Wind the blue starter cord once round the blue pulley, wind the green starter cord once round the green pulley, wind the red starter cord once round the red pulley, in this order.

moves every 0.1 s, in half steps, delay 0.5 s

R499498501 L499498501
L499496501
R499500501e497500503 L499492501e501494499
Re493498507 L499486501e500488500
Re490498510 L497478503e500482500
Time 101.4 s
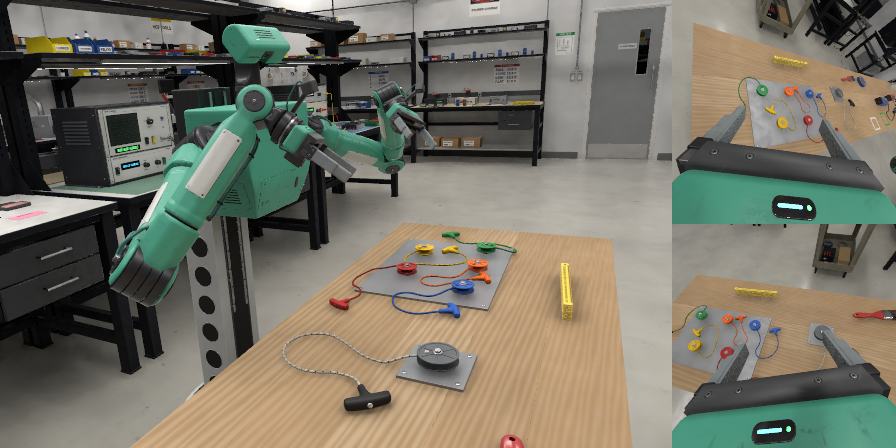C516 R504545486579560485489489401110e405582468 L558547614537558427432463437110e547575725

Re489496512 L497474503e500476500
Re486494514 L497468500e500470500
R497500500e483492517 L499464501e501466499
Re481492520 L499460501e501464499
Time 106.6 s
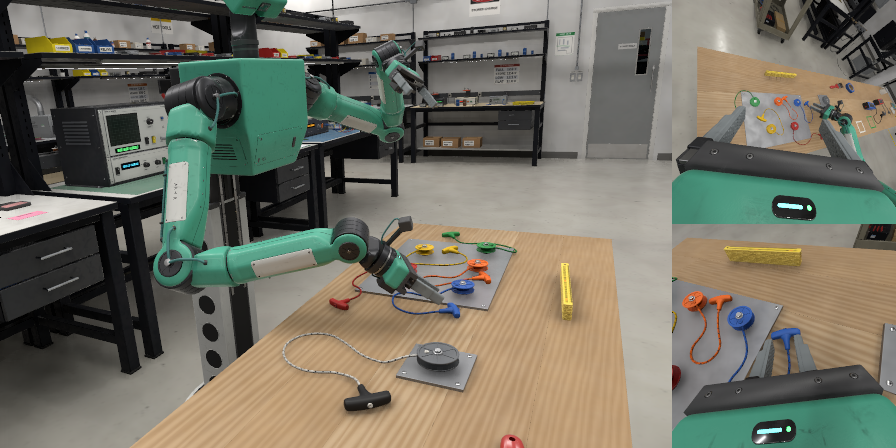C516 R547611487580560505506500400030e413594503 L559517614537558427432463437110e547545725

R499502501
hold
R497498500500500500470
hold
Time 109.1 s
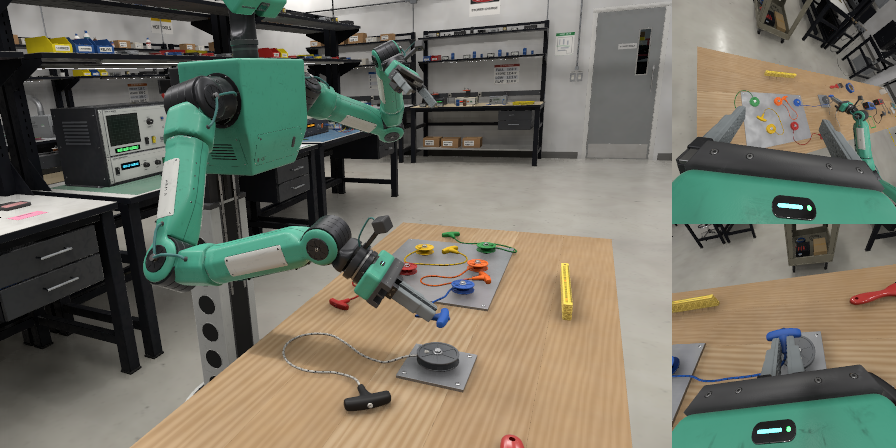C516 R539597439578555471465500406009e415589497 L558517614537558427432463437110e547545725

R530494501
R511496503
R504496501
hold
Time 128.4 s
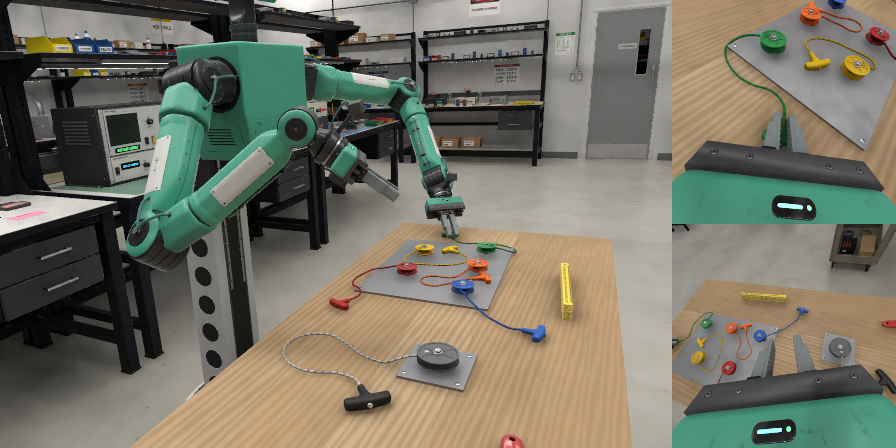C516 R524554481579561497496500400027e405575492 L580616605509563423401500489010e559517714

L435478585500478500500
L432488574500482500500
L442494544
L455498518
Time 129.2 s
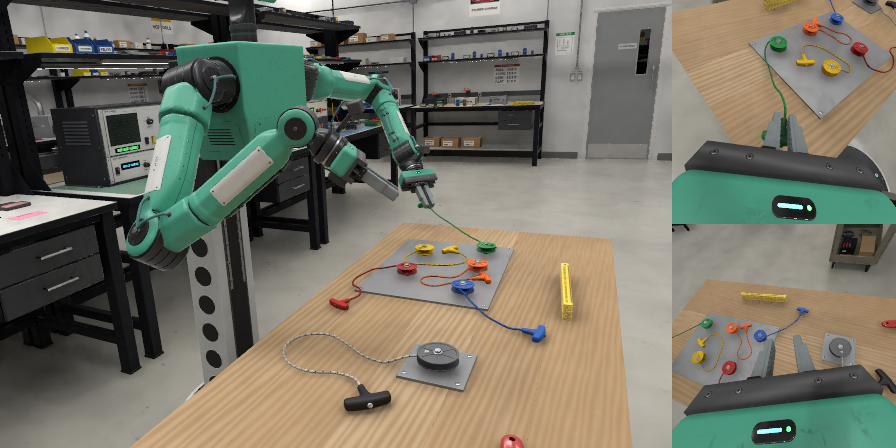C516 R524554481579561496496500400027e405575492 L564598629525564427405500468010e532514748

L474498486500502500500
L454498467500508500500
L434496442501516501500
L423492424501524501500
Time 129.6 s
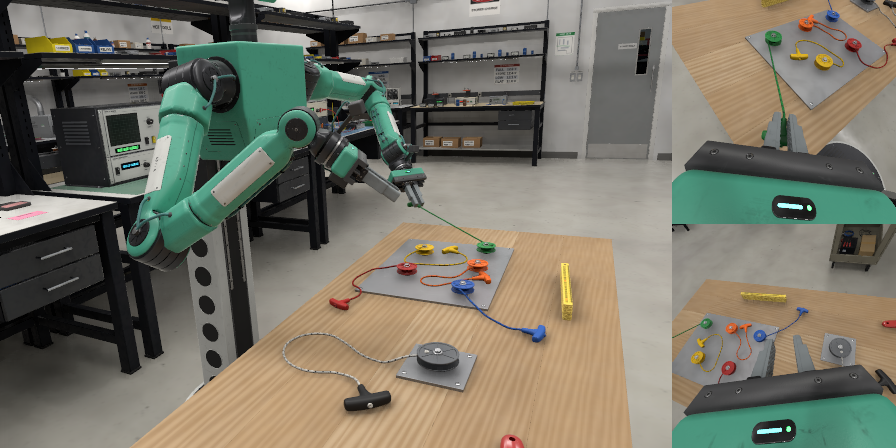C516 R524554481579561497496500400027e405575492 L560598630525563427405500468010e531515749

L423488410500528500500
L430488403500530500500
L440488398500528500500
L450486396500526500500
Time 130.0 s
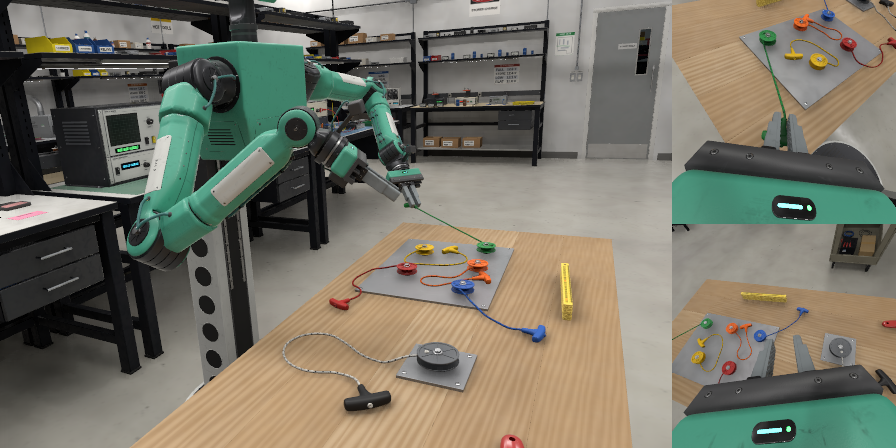C516 R524554481579561496496500400027e405575492 L554598626523564426404500471010e534518746

L461482393497522500500
L472480390497518500500
L483480387497512500500e550516387
L495480387497508500500
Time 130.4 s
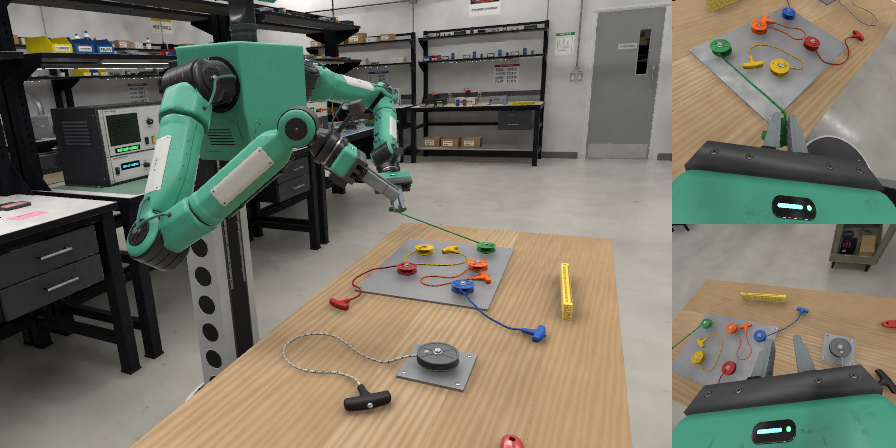C516 R524554481579561496496500400027e405575492 L539596607507564424400500491010e547523731

L507478388494502500500
L520478389494498500500
L531480392494492500500
L540484394494488500500
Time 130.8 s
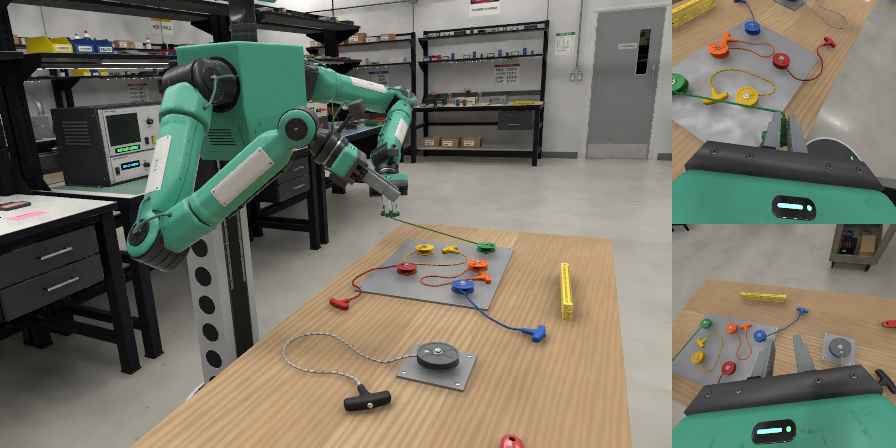C516 R524554481579561496496500400027e405575492 L532593584496563423400500505010e559526708

L551488397494484500500
L560494402493482499500
L570496409493480499500e491532431
L579500418493478499500
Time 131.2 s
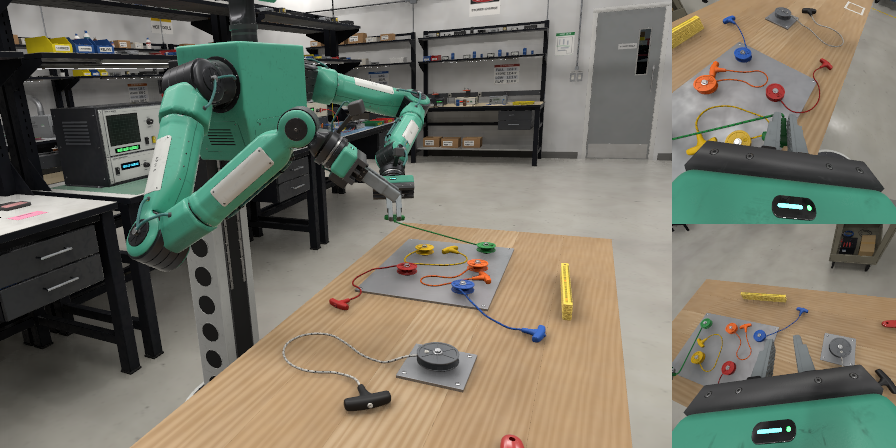C516 R524554481579561496496500400027e405575492 L534589561495561421400500506010e565528686

L590502426493476499500
L599502434493474499500
L606500447494472497500
L611502459494472497500
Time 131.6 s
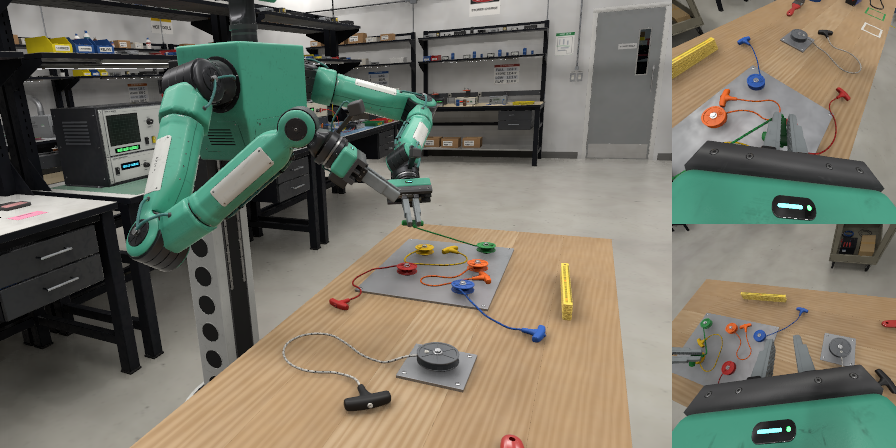C516 R524554481579561496496500400027e405575492 L545587539504559419400500496010e565532669

L617502473494472497500
L621502486496472499500e487516468
L623502501496472499500e488514475
L622502514496472499500
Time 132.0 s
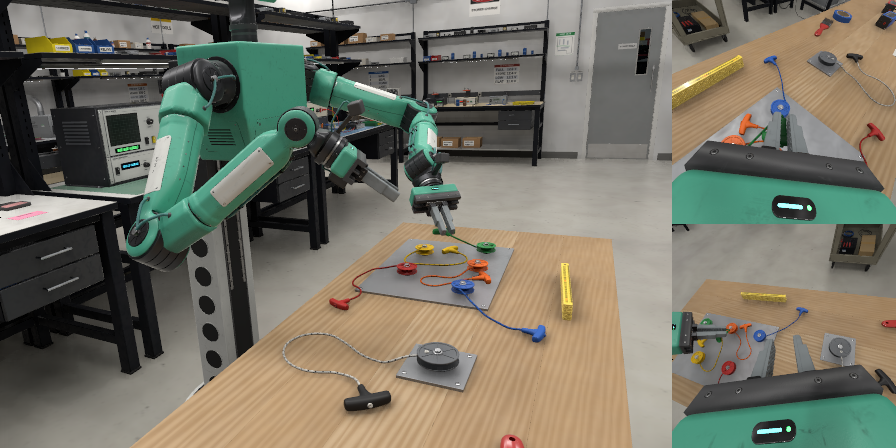C516 R524554481579561497496500400027e405575492 L564588523517555419402500479010e562536657

L622502531497472497500
L617502543497474497500
L609502557497476497500
L603502568499478499500
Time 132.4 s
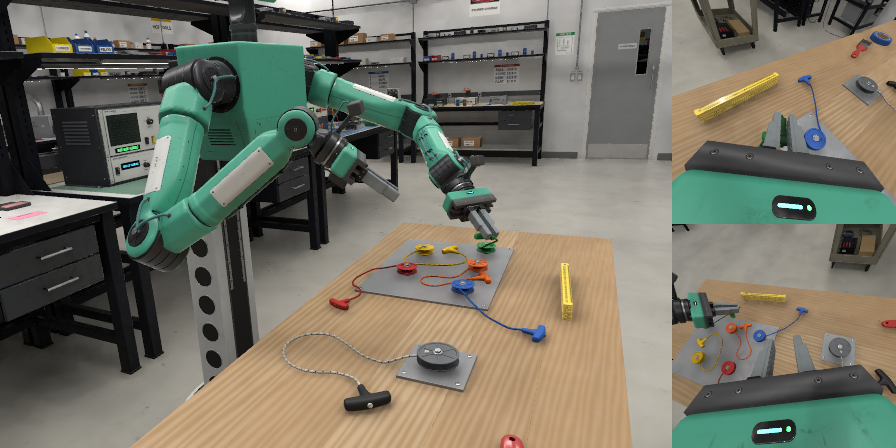C516 R524554481579561497496500400027e405575492 L587589517533553422408500461010e560538650

L592502580499480499500
L584502589500480500500
L570502597500484500500
L560500605501486499500
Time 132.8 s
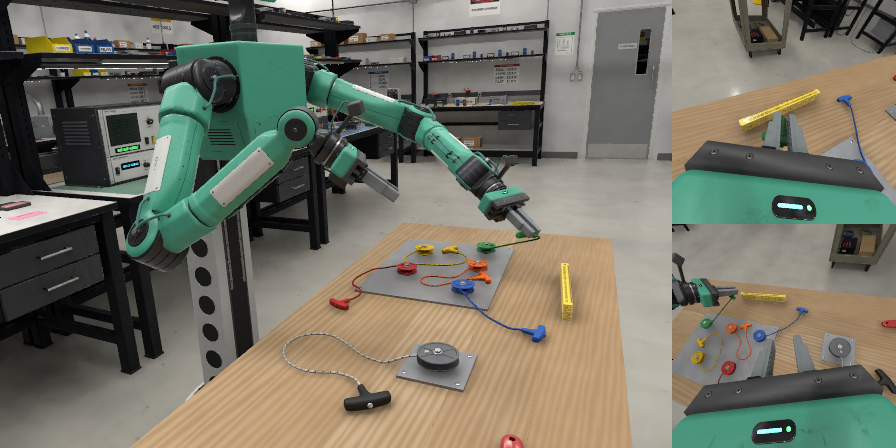C516 R524554481579561497496500400027e405575492 L612589522548551428417500445010e560538650

L545502612500488500500e505506573
L530502614501490501500
L515504617501492501500
L503500616501494501500
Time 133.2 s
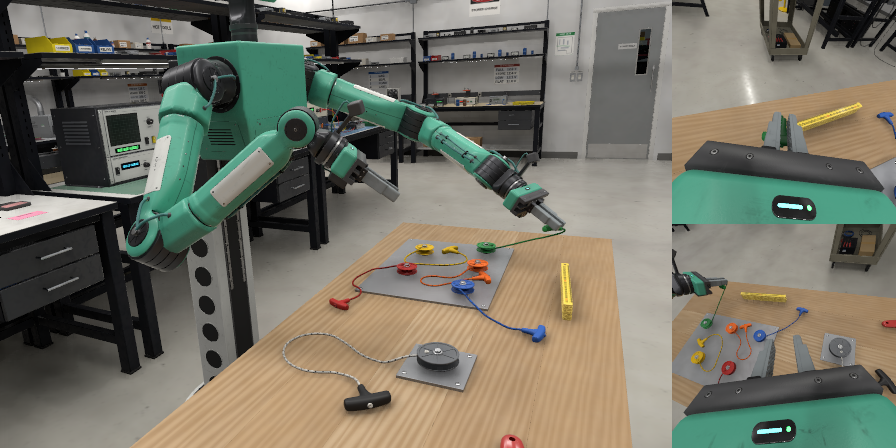C516 R524554481579561497496500400027e405575492 L631590538557551436426500433010e562537658

L487504615501498501500
L474502614503500503500
L460502608502504504500
L449504603502506504500
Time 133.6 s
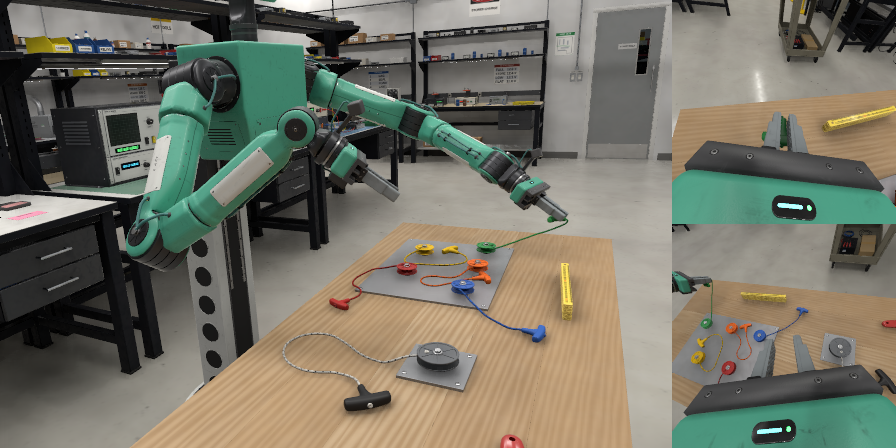C516 R524554481579561497496500400027e405575492 L640591561562551441431500427010e562538676

L434504595503508503500
L421504585504508504500
L410504574
L404508563504500504500
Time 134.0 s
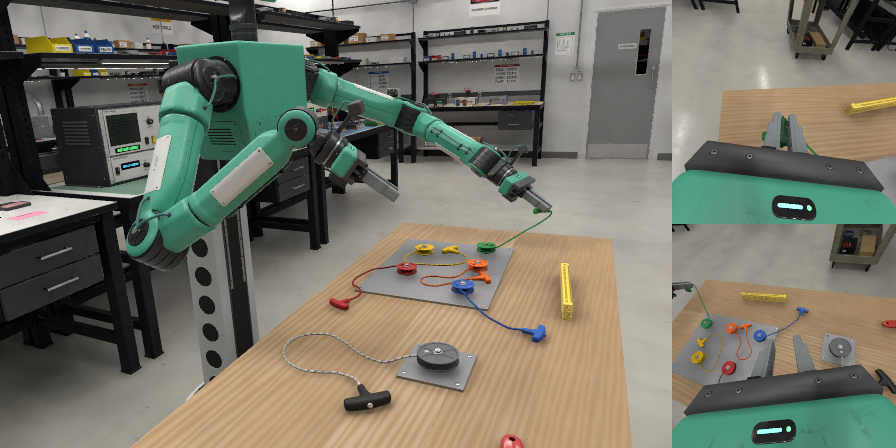C516 R524554481579561497496500400027e405575492 L637591585563553443432500426010e559535699

L399518553504496504500
L396530545504494504500
L402544533503492503500
L414556526503492503500
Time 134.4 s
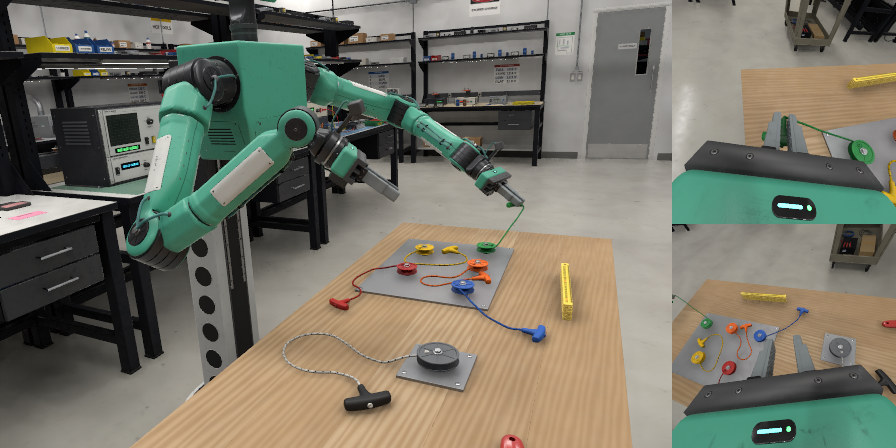C516 R524554481579561497496500400027e405575492 L623593604559556441429500430010e552531719

L435560516
L454558511
L470550505
L483542503501502501500
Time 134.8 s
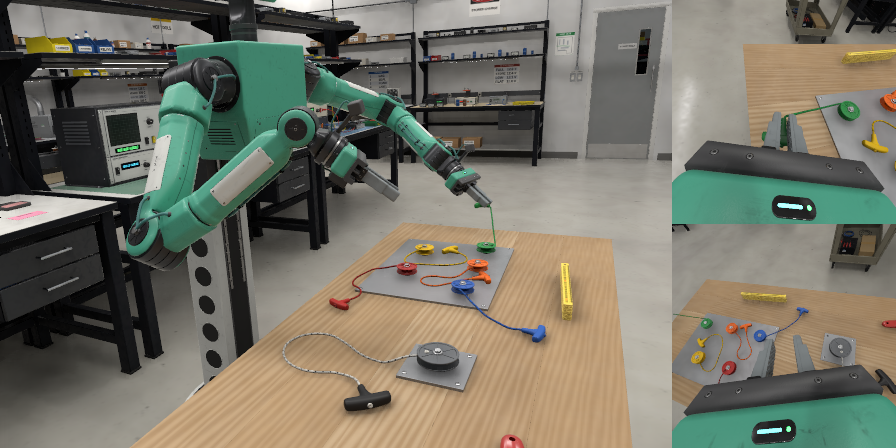C516 R524554481579561497496500400027e405575492 L603597615559559445431500427010e543534730

L490530502
L494522500
L496512502
hold
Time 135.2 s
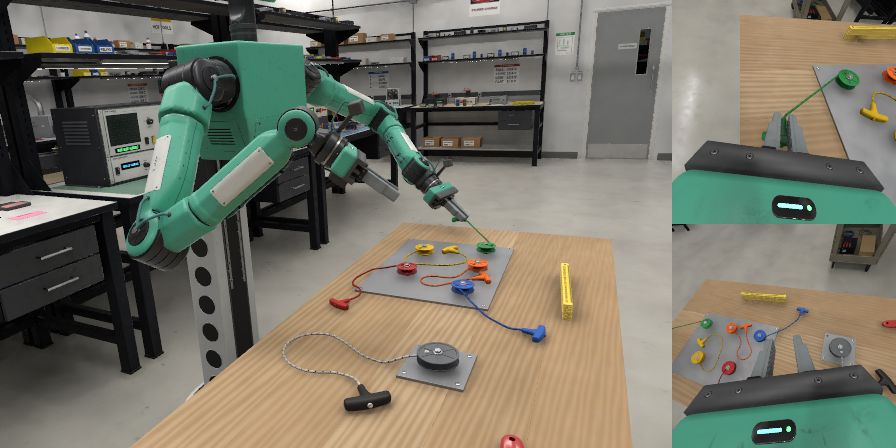C516 R524554481579561497496500400027e405575492 L591609618560560447433500425010e539541731

hold
hold
hold
L499498501500500500500
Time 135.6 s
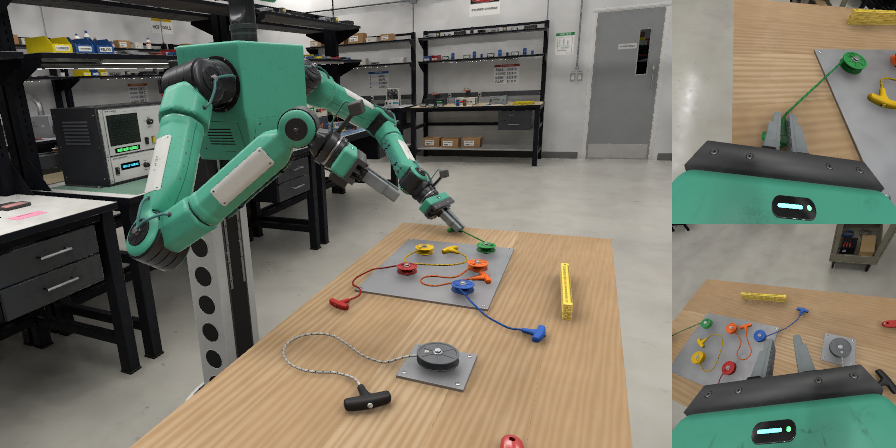C516 R524554481579561497496500400027e405575492 L589616617559560446433500426010e538544730

hold
hold
hold
L499498501500500500516
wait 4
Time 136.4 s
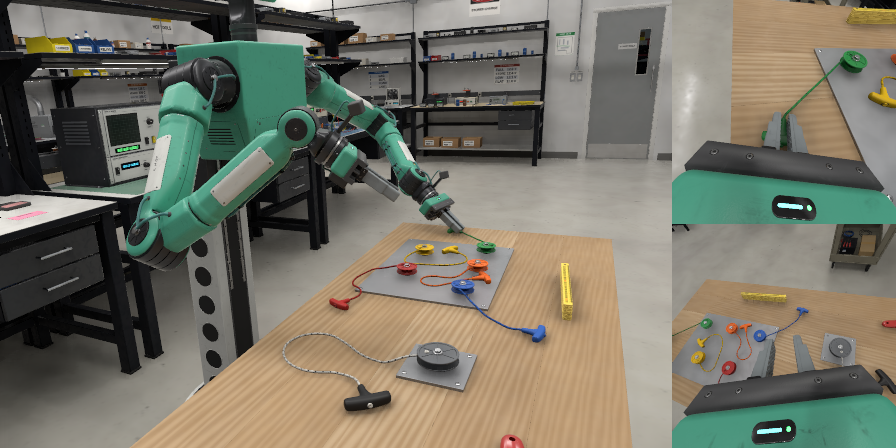C516 R524554481579561497496500400027e405575492 L589616617559560446432500426010e538544730

hold
R476498491500504500500 L496474496
R450498477500508500500 L490450488499502501503
R423498462500516500500 L472430462500514500500
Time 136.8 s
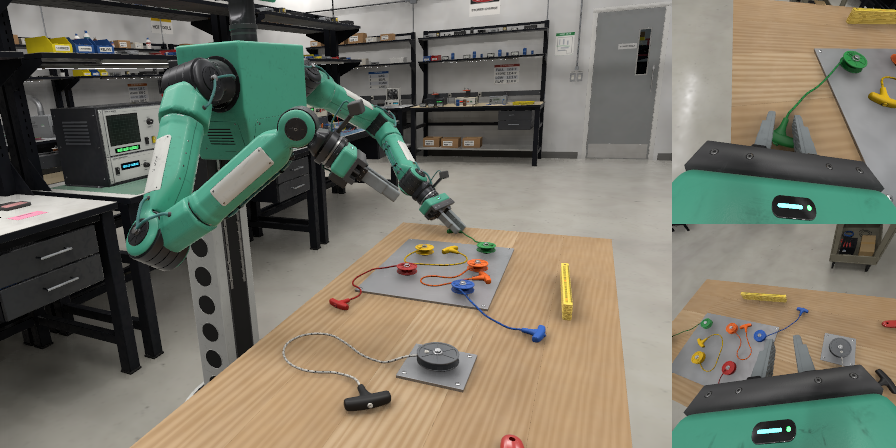C516 R524554481579561497496500400027e405575492 L589616617559560446432500426026e538544730

R408498454500520500500 L453430439500526500500
R401498450500524500500e423504531 L442440419499532499500
R397500449500526500500e427508541 L434454410499536499505
R398500450500528500500 L430468405500538500500
R397500449500530500500 L428474404499538501500
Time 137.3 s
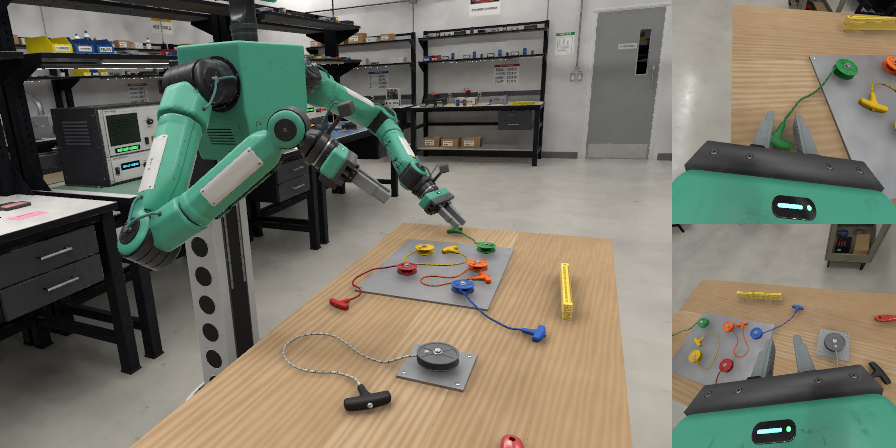C516 R515554477579561492490500401027e397574493 L587608614557560444430500429029e540540730

R397500449500530500500 L429482407499538501500
R394500449500530500500 L430486408497540500505
R394498449500530500500 L431488412499540499500
R394498449500530500500 L432490415500540500503
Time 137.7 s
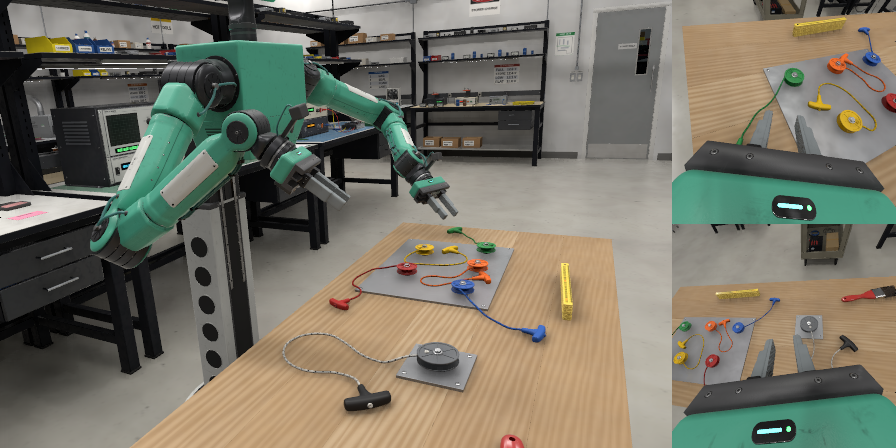C516 R495554466576561478472500404027e381575501 L574597596541560432414501449034e547537723

R394500449499528501500 L432492415500538500500
R396500450499528501500 L433494417499538501500
R398500453500526500500 L432496418499540501500
R408500457500522500500 L433496419500540500505e536448387
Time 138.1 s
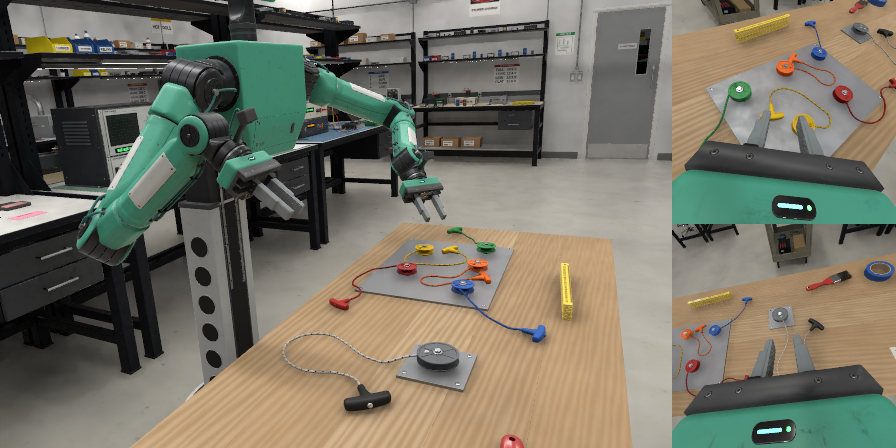C516 R474554455570560463453501412027e369577512 L559595577521559422403500474039e555536709

R427500466500516500500 L433498419499540499500e528440372
R450498477500510500500 L432500418499540501503
R474496489500506500500 L432502418499538501500
L430504420500538500500
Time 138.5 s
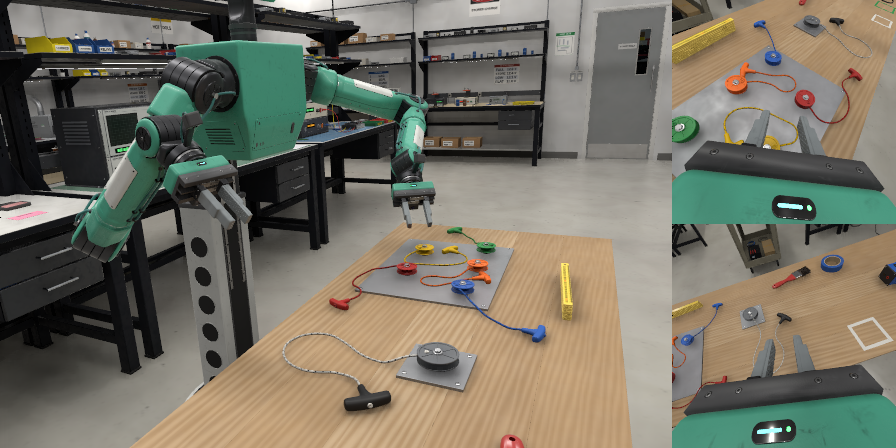C516 R452554445562560450437500423027e363578521 L545594559498559419400500502042e564528689

L427506420500540500500
R499498504 L429508418500540500505
L427514417500538500500
L426516418500538500500e426488357
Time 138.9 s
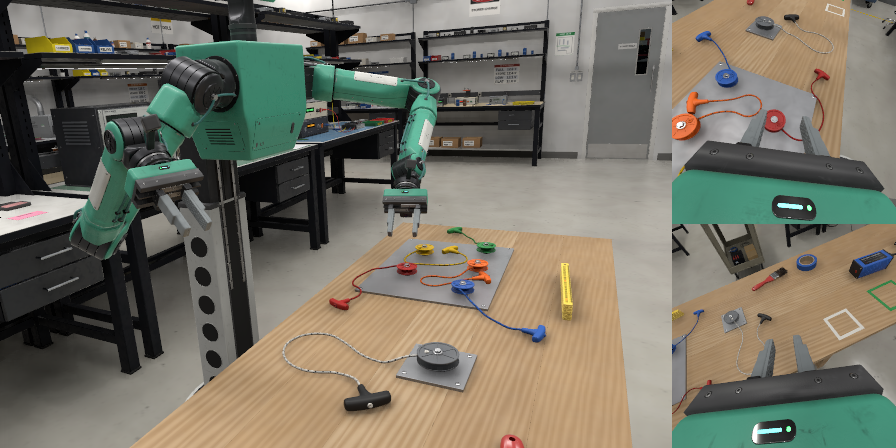C516 R441554439557561445431501428027e360578524 L531594542476558423405500530050e568514660

Re499500499 L427522422500534500500e430522388
L435528429500530500503e436546411
L449532449500524500500e449554438
L468528470499516499500e467548465
